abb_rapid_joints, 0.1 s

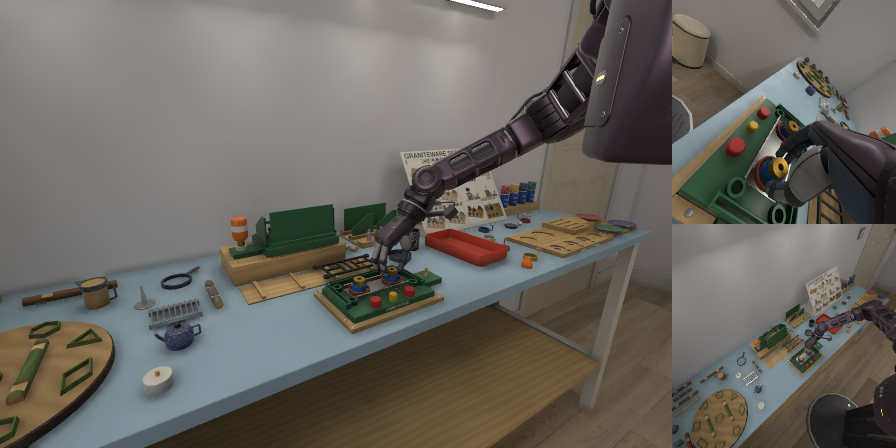R joints 28 69 -62 93 104 -35 -60, 395 -290 56, -1 -1 -100, 52 86 -1, 29, tips 13 19 104, 20 60 105, 5 60 105, -8 34 55, -18 32 50. Torso joints 753. Base. Camera 144 316 355, 52 -80 -29, -84 -55 -1
MoveAbsJ [27.7,69.3,-61.6,92.6,103.6,-35.0,-60.4], vmax, fine, tool0;
g_MoveTo 28.7;
Set_thumb [12.5,18.7,104.2];
Set_index [20.0,59.8,105.1];
Set_middle [5.4,60.2,104.6];
Set_ring [-8.1,33.8,55.3];
Set_little [-17.8,32.2,49.7];
Set_torso [753.4];
Set_base [0.0,0.0,0.0];

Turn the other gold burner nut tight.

MoveAbsJ [34.1,63.2,-61.4,82.0,110.7,-56.9,-88.8], vmax, fine, tool0;
g_MoveTo 20.5;
Set_thumb [12.5,22.7,104.2];
Set_index [20.0,55.8,105.1];
Set_middle [5.4,56.0,104.6];
Set_ring [-8.2,33.9,55.3];
Set_little [-17.7,32.3,49.5];
Set_torso [752.1];
